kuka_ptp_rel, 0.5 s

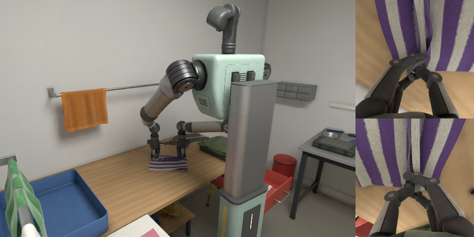R joints 14 -7 -23 67 3 -83 41, 509 -47 814, -1 0 -100, 94 -35 -1, 0, tips 0 2 142, 23 -14 139, 0 13 150, -23 -12 140. L joints 48 10 -64 39 -54 -34 55, 613 119 813, 13 -5 -99, -76 64 -13, 0, tips 0 -6 141, 23 12 140, 0 -16 152, -23 12 140. Torso joints 935. Base. Camera -689 721 1550, 81 -50 -30, -52 -85 1

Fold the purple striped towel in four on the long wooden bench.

R: PTP_REL {A1 0.27, A2 0.21, A3 0.98, A4 -0.39, A5 -0.43, A6 0.22, A7 -0.56}
L: PTP_REL {A1 0.69, A2 -1.89, A3 -0.07, A4 -2.91, A5 0.66, A6 0.41, A7 -0.98}
